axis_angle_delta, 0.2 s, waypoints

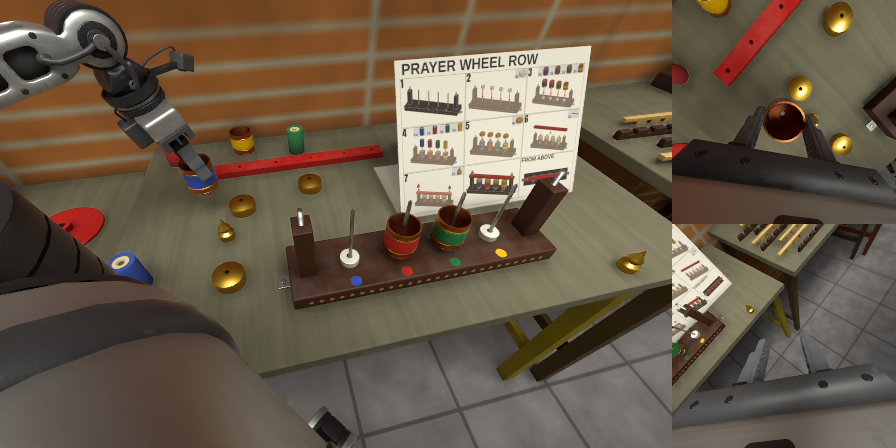R 413 -339 1017, 70 10 -71, 15 -99 0, 43. L 281 500 877, 26 -3 -97, -13 -99 0, 52. Base. Head 38 47. Camera 103 50 1170, 54 43 -73, 62 -79 0

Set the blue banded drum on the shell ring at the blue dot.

right position: 0.0 0.0 0.0
left position: 1.8 -4.7 2.2; rotation: -0.28 -0.20 0.94 1.0; gripper: 4.7
base: 0.0 0.0 0.0
